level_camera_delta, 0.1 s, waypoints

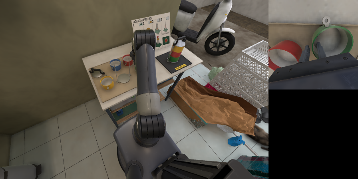R 19 670 707, 0 100 0, 73 0 -68, 26. Base. Camera 718, 0 84 54, 100 0 0

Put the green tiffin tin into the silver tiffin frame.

R500501500500499499500 B500500500
